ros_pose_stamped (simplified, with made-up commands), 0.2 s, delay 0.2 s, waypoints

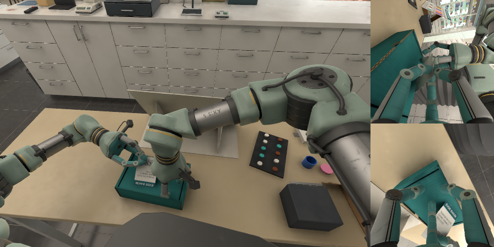R 345 126 96, 1 2 -100, -52 85 1, 37, tips 0 -26 146, 23 13 147, -23 13 147. L 383 225 137, -22 -97 -13, 33 -20 92, 0, tips 0 4 146, 7 -4 145, -5 -4 146. Base. Camera 105 22 621, 68 16 -72, 23 -97 0
right_pose: {position: {x: 0.3448, y: 0.1258, z: 0.0964}, orientation: {x: -0.273, y: 0.962, z: 0.007, w: 0.006}}
right_gripper: {position: 0.0369}
right_thumb: {thumb_x: 0.0000, thumb_y: -0.0263, thumb_z: 0.1463}
right_index: {index_x: 0.0230, index_y: 0.0131, index_z: 0.1470}
right_middle: {middle_x: -0.0232, middle_y: 0.0130, middle_z: 0.1467}
left_pose: {position: {x: 0.3826, y: 0.2252, z: 0.1366}, orientation: {x: 0.749, y: 0.056, z: -0.194, w: 0.631}}
left_gripper: {position: 0.0000}
left_thumb: {thumb_x: 0.0000, thumb_y: 0.0043, thumb_z: 0.1461}
left_index: {index_x: 0.0073, index_y: -0.0041, index_z: 0.1450}
left_middle: {middle_x: -0.0047, middle_y: -0.0044, middle_z: 0.1462}
base: {forward: 0.0000, left: 0.0000, turn_left: 0.000}

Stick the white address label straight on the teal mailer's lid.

right_pose: {position: {x: 0.3205, y: 0.1328, z: 0.1087}, orientation: {x: -0.273, y: 0.962, z: 0.002, w: 0.026}}
right_gripper: {position: 0.0374}
right_thumb: {thumb_x: 0.0000, thumb_y: -0.0270, thumb_z: 0.1465}
right_index: {index_x: 0.0232, index_y: 0.0134, index_z: 0.1470}
right_middle: {middle_x: -0.0232, middle_y: 0.0129, middle_z: 0.1462}
left_pose: {position: {x: 0.3911, y: 0.2257, z: 0.1233}, orientation: {x: 0.749, y: 0.058, z: -0.197, w: 0.630}}
left_gripper: {position: 0.0279}
left_thumb: {thumb_x: 0.0000, thumb_y: -0.0187, thumb_z: 0.1302}
left_index: {index_x: -0.0188, index_y: 0.0107, index_z: 0.1240}
left_middle: {middle_x: 0.0230, middle_y: 0.0137, middle_z: 0.1213}
base: {forward: 0.0002, left: -0.0008, turn_left: 0.000}
